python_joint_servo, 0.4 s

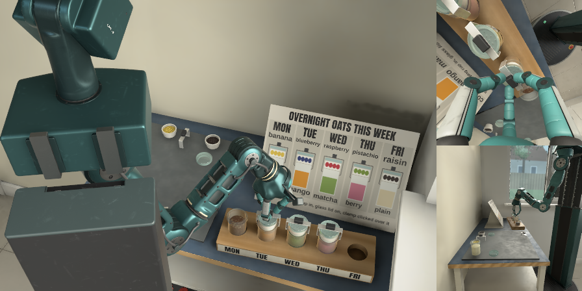R joints 61 10 116 -16 -89 -160, 246 -358 940, 0 -1 -100, -7 100 -1, 17, tips 0 -16 152, 15 9 152, -14 8 151. Torso joints 740. Base. Camera -588 -162 2012, 71 -5 -70, -9 -100 -2
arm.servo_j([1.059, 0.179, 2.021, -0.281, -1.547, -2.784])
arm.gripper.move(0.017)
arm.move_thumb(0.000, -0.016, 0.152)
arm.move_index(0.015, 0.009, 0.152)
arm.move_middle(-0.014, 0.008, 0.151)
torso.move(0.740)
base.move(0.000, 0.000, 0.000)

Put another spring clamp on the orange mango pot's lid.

arm.servo_j([1.059, 0.169, 2.002, -0.282, -1.518, -2.775])
arm.gripper.move(0.001)
arm.move_thumb(0.000, -0.014, 0.151)
arm.move_index(0.009, 0.005, 0.149)
arm.move_middle(-0.012, 0.009, 0.151)
